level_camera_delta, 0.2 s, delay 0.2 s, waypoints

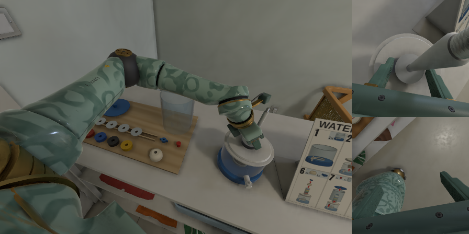R 437 601 -139, 0 100 0, 72 0 -69, 110. L 259 386 316, 55 82 11, 19 0 -98, 61. Base. Head 36 42. Camera 1337, 0 67 74, 100 0 0

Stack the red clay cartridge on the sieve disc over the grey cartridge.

R500499500 L476473499 B500500500 E500500
